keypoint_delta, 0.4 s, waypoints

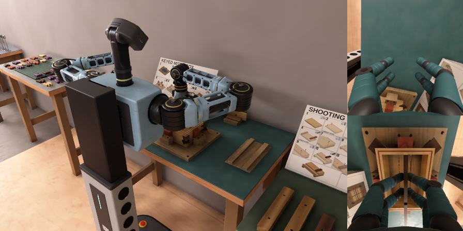R 19 651 1158, 3 100 -5, -65 -1 -76, 0, tips 19 -7 130, 19 9 130, -19 8 131, -19 -7 131. L -291 646 1422, 0 100 0, 42 0 91, 44, tips 19 30 131, 19 -30 131, -19 -30 131, -19 30 131. Base. Camera 781, -2 49 87, 100 4 0

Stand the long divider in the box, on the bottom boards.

R500508500501500503495500497t500517491i500470481m500470480r500528481 L500500500502500503498500495t500500500i500500500m500501500r500499500 B500500500
